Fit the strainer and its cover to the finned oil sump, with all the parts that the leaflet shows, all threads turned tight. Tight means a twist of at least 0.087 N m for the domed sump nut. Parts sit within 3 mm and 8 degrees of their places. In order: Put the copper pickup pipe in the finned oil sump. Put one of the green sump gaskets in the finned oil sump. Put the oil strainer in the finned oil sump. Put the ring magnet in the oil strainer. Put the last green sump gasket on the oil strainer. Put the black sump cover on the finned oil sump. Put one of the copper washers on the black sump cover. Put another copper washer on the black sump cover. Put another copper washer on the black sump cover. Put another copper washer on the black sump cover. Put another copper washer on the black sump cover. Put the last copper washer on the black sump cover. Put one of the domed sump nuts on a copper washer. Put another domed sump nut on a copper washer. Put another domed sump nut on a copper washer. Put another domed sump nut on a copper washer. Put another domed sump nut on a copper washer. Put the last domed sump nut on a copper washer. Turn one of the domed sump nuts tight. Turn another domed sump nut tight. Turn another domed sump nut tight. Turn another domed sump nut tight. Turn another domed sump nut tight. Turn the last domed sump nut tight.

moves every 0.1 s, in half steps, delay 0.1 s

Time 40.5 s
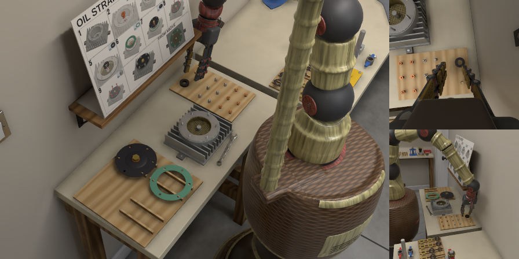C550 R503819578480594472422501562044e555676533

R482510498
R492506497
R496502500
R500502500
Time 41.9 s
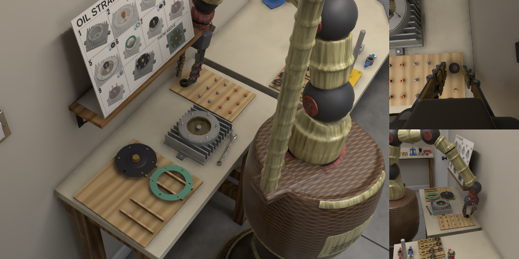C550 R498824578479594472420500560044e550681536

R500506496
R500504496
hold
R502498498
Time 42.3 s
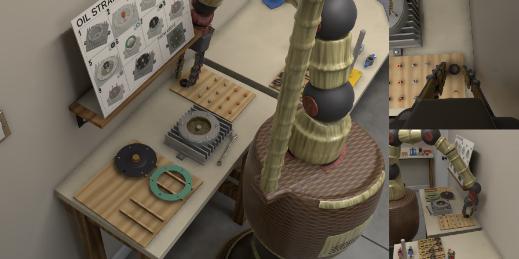C550 R498826577479594472420500560044e550682536

R502498498
R502500498
R502500498
hold
R502498498
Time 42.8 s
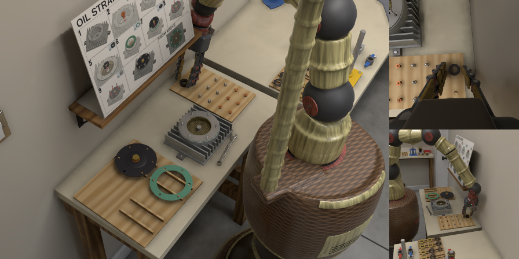C550 R498826577479594472420500560044e549682536

R502498498
R502500498
R502496498
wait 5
R502496500500500500486
hold
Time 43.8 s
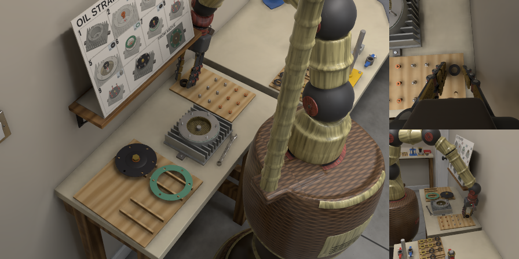C550 R498826577479594473420500560044e549682536

hold
hold
hold
hold
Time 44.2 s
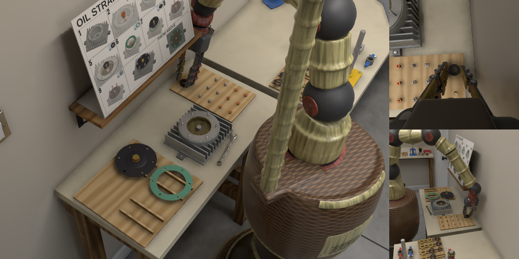C550 R498826577479594472420500560035e549682536

hold
hold
R504496500
R508496503
R511496509
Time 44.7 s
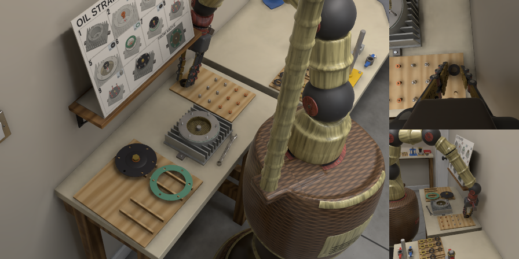C550 R498826577479594472420500560033e549682536

R514496516
R518498522
R520498522
R518496520
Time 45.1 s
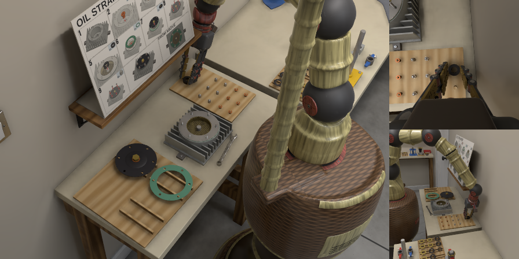C550 R501826581479594472420500560033e551683538

R516496518
R513496513
R509496509
R506496505500500500507
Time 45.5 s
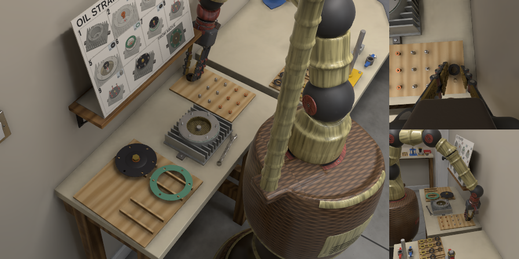C550 R503826585479594472420500560033e552684540

hold
hold
hold
hold
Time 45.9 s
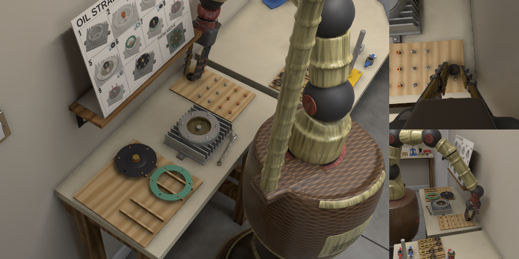C550 R504826585479594472420500560033e552684541

hold
R502496498504500496500
R502498498513500491500
R502498498520500486500
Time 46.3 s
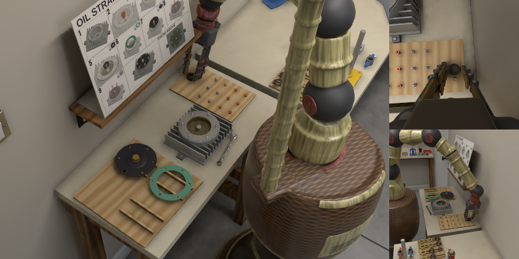C550 R504826585481595475420500560040e552683540

R502498498520500484500
R502500498515500488500
R502500500509500495500
hold
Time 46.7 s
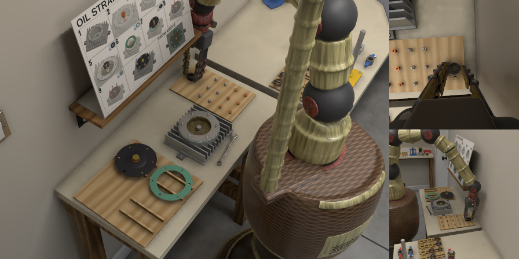C550 R504827585490599486420500560040e549680535

hold
hold
R502496498500500500489
hold
hold
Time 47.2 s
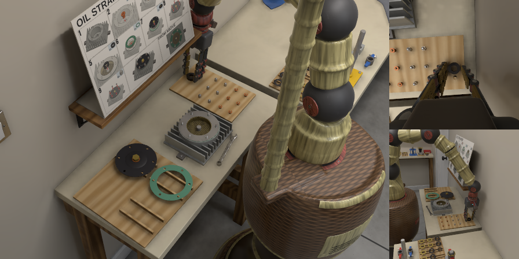C550 R504827585490599487420500560040e549680534

hold
hold
hold
hold
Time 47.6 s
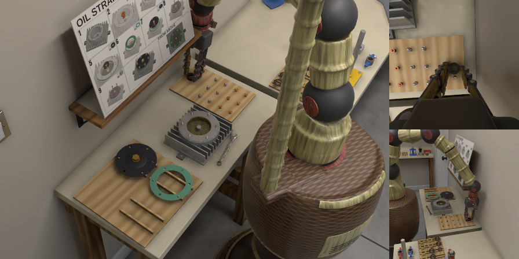C550 R504827585491599487420500560033e549680534

hold
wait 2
R506480499
R512460499
R534438502
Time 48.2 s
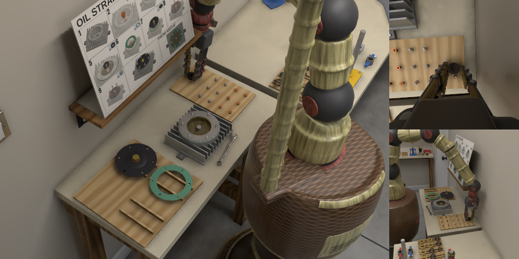C550 R504825585490599487420500560033e549679534

R557428498
R575430492
R583440481
R579450458
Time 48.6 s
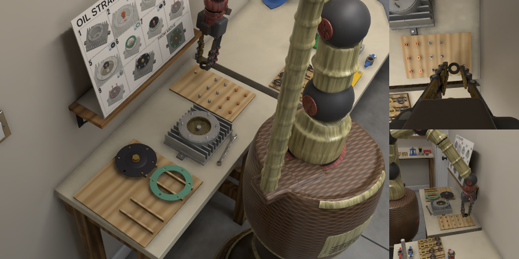C550 R517811584490599488420499560033e558669527

R567458437
R543470416
R521480402
R499486397
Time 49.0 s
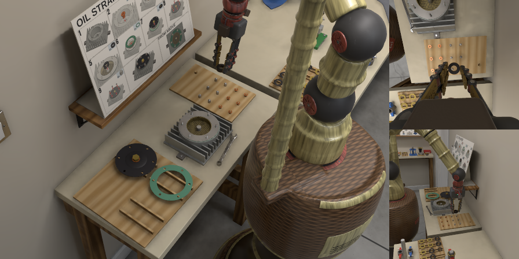C550 R529803569490599488420499560033e568659514

R483490398
R473494398
R467496400
R461498401
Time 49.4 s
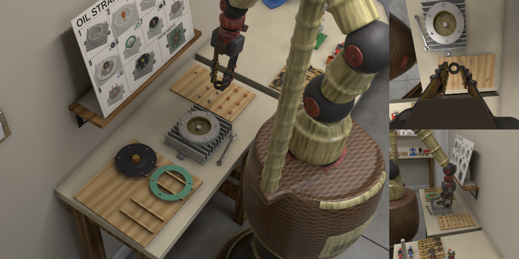C550 R524801547491599488420500560033e570654500

R456502403
R456508407
R455518413
R464530430
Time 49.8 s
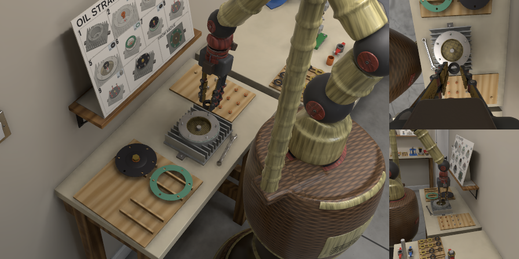C550 R516802530491599489420500560033e570652492

R475540453
R487536474
R497526490
R502516496
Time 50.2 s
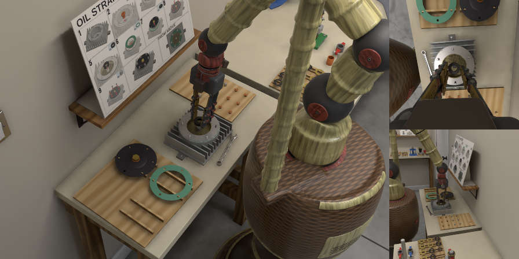C550 R509811519491599488420500560033e564655492

R502508498
R500504498
R500502498
hold
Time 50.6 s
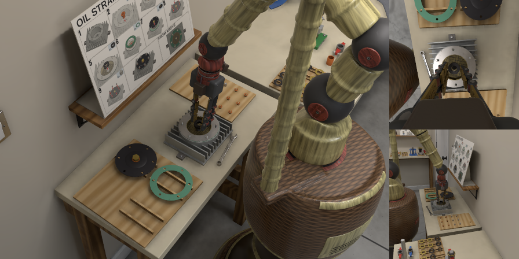C550 R509813518491599487420500560033e562657493

hold
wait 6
R502498500
R504502500
R504504500
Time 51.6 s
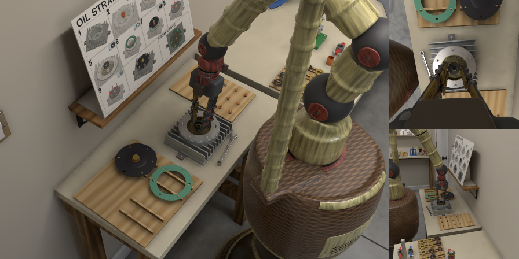C550 R509814518491599487420500560033e562657493

R502504500
R502504500
hold
R504500498
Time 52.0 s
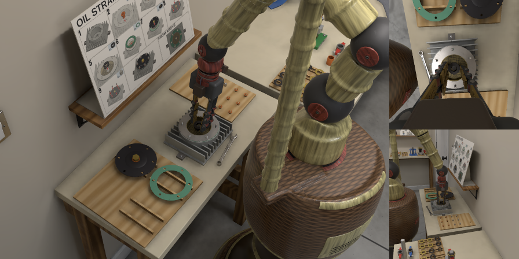C550 R509815519491599487420500560033e561658494

R502500498
R502502498
hold
R502500500
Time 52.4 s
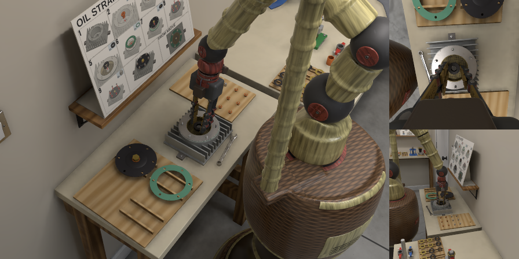C550 R509816518491599487420500560033e561659494

R502504500
R502506500
R502506500
R502504500
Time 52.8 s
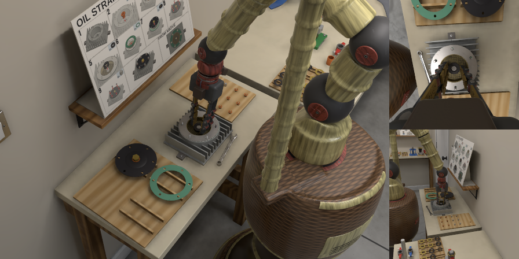C550 R509818518491599487420500560033e560659495

R504502498
R504500498
hold
R502498498
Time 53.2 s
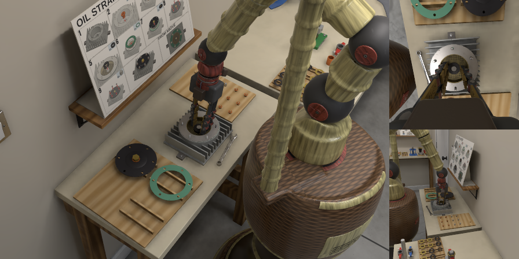C550 R509819518491599487420500560033e559660495

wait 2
R502498500500500500510
R502498500500500500504
R502496500
R504482498
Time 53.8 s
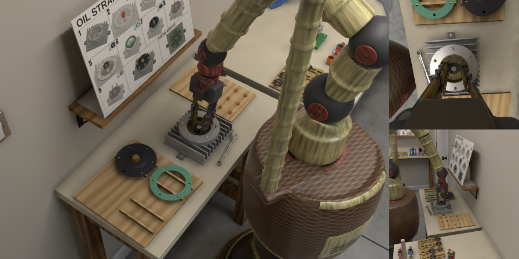C550 R509819518491599487420500560034e559660495

R505464494500500500493
R502440482502500500500
R498424466504500498500
R490428443504498496500
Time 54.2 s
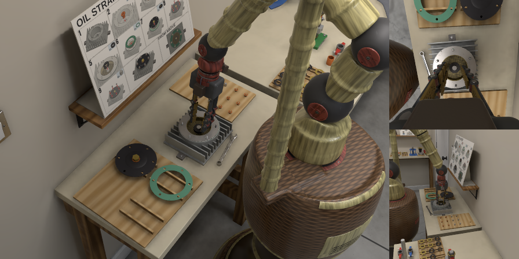C550 R509814518491599488420500560039e564656492

R486442422505498494500
R484464410505500494500e520484462
R483480403505500494500e509494471
R483498400503500494500
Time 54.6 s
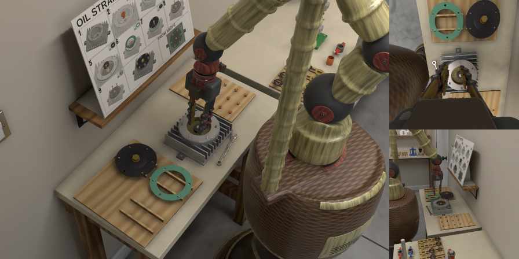C550 R507800504493599492420499559031e571649481

R483510400502500496500
R483526403504500496500
R484536406504500496500
R487546414
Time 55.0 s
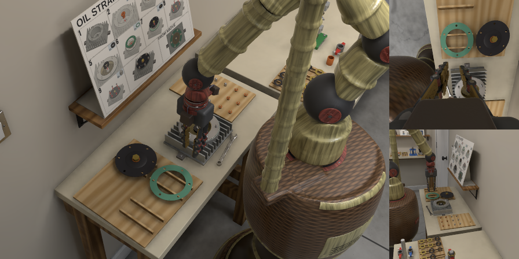C550 R502802481498600498420499560031e567650477

R488554424500498498500
R492552443
R496544463500500500500
R500530480
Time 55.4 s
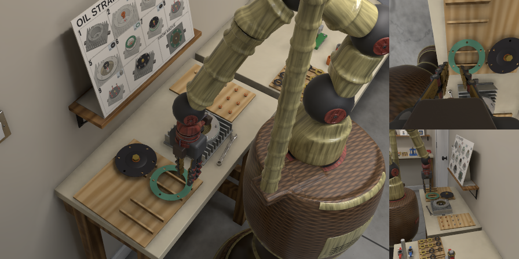C550 R498813465500600501419500559031e555655471

R501520490
R502512496
R502506498
R500504498
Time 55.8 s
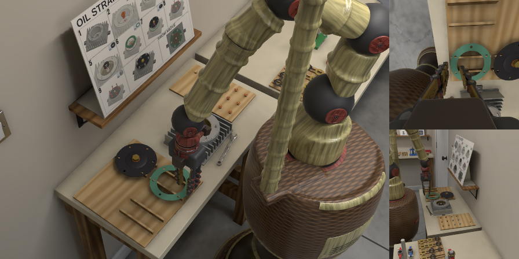C550 R498819462500600501419500559031e550658469

hold
hold
hold
R502504496
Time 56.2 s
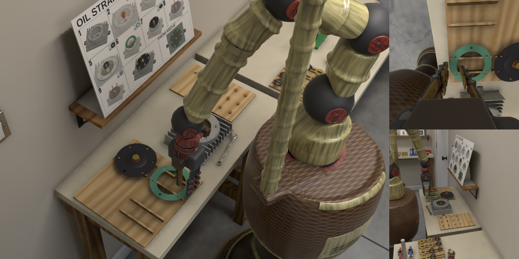C550 R498820462500600500419500559031e549659469

R503510494
R502516496
R502518498
R504514500
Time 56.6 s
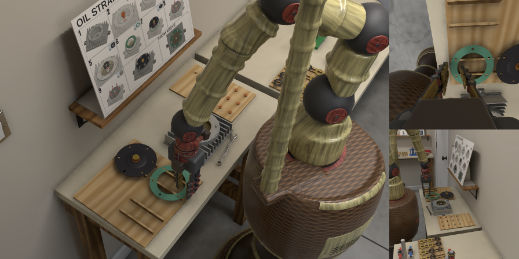C550 R498823462500600500419500559031e547660469

R504506500
R502500500
R502500498
R502498498
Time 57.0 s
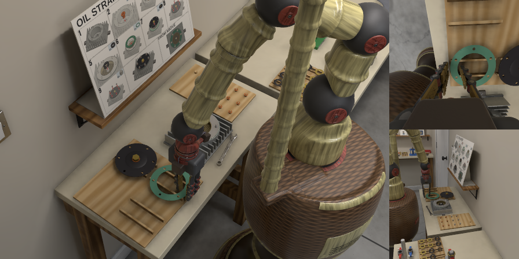C550 R498825462500600500419500559031e545662469

hold
R502496500500500500487
hold
hold
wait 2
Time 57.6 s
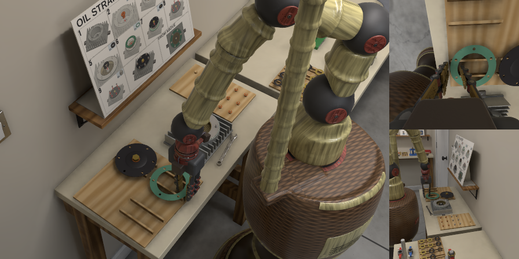C550 R498825462500600500419500559031e545662469

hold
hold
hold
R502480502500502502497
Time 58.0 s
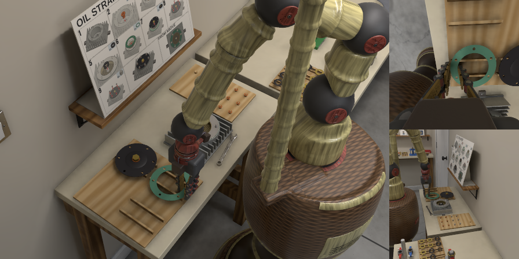C550 R498825462500600500419500559020e545662469

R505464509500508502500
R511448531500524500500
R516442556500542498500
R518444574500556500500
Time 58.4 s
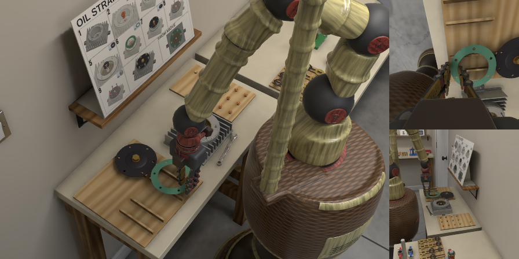C550 R499820463499600500422500563021e551658471

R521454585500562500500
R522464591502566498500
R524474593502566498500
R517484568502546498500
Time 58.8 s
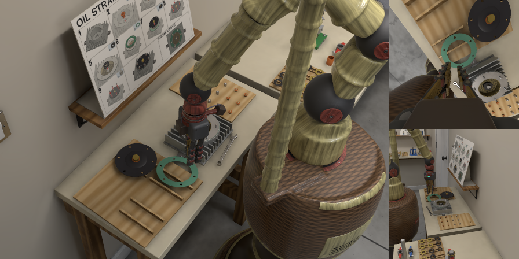C550 R503809483499600499461501592017e561652477

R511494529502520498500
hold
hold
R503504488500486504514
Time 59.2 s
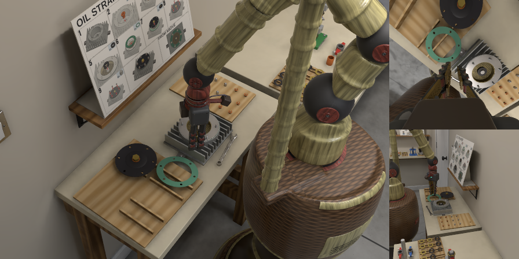C550 R505807491500600499481501598017e563651480

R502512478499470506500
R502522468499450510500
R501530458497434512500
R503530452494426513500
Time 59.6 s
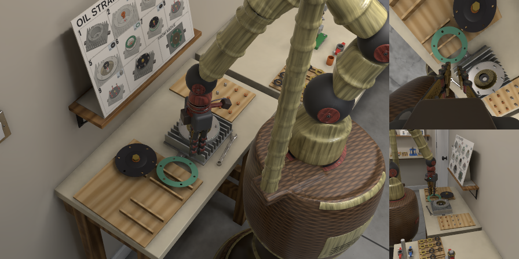C550 R505810487496600498460500592020e563652479

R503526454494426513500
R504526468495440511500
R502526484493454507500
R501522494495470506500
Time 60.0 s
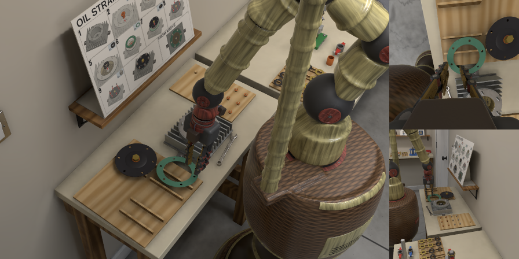C550 R505817478490599492420497560031e563657478

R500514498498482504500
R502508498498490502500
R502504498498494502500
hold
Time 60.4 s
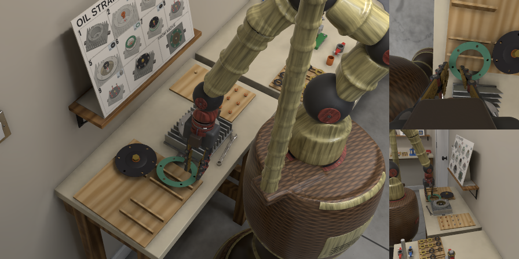C550 R505821478490599487412497547031e562662479

R504500500
hold
hold
hold
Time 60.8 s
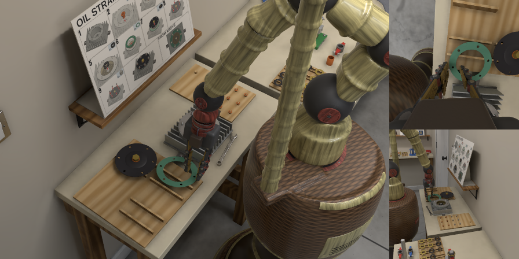C550 R505822478490599487411497545031e563662479

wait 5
R501502490
R502506482
R502510484
R501512492
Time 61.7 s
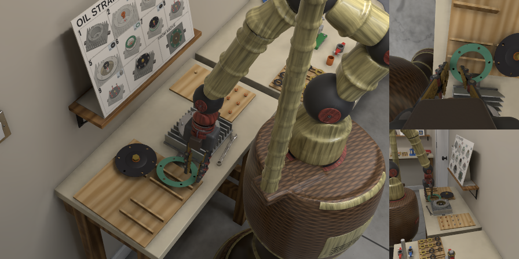C550 R505823476490599487411497545031e562663478

R502510496
R502506498
hold
R502500500
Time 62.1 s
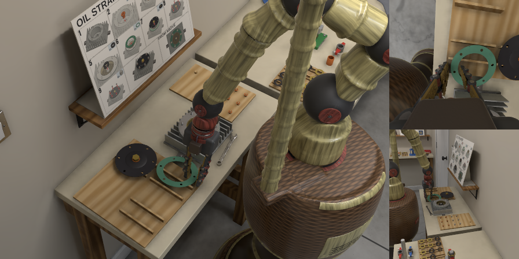C550 R505826475490599487411497545031e560665478

R502498500
R502498500500500500486
hold
hold
hold
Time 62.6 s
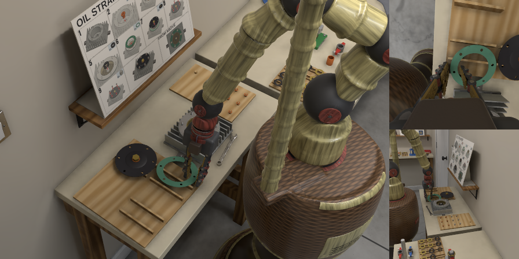C550 R504826475490599487411497545031e560665478

hold
hold
hold
hold
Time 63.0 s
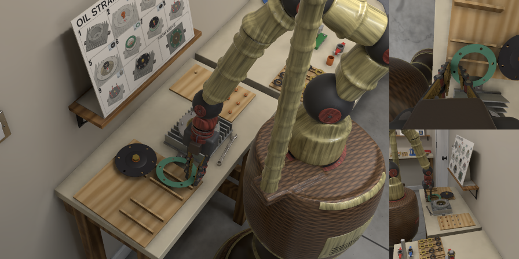C550 R504826475490599487411497545020e560665478

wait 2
R504480498
R506460499
R516436502
R527424507
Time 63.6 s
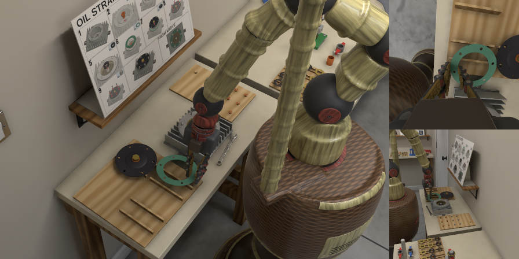C550 R505822475489599487411496545020e563662478

R531432532500506500500
R528448557502518496500
R518468574507544491500
R507486581509568487500e481484512
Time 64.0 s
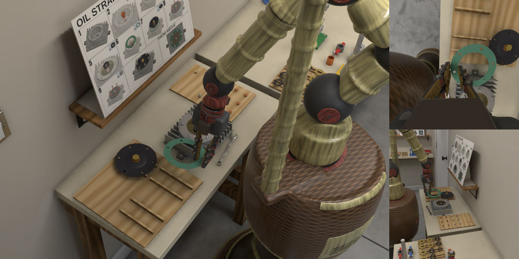C550 R510809481489599488414496550020e576654477

R503496581510576485500
R506500573510574485500
R510504559508558487500
R509510543505542491500
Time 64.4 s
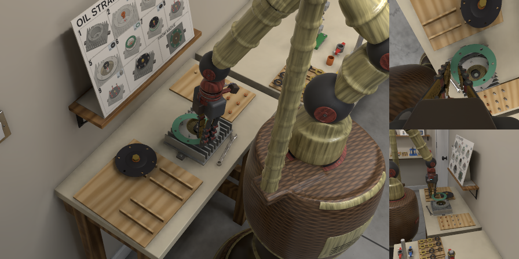C550 R511807498495600497450500587020e571651481

R507512525503528494500
R507512513502516498500
R504508504
R502504502
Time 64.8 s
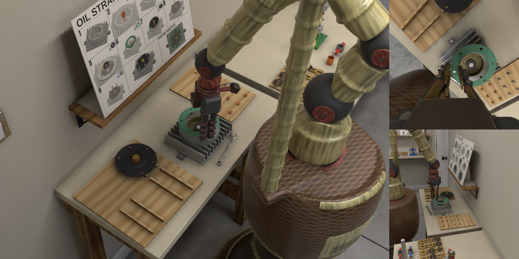C550 R513810504500600499471500596020e566652483

R502502500
hold
hold
hold
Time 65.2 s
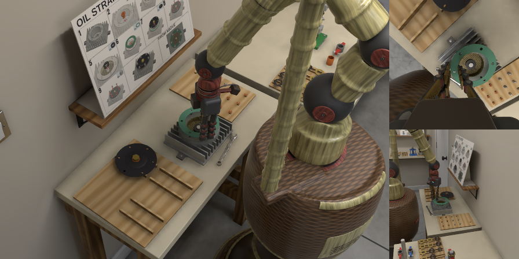C550 R513811505499600500471500596020e565653484

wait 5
R502500500500502498500
R502502500500506498500
R502504498502506500500
R504506498502504500500
R504504498
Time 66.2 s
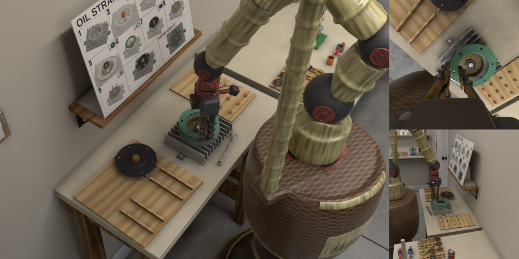C550 R512812505500600501474500597020e564653484

R502502500
R502500500
R502500498
R502500498
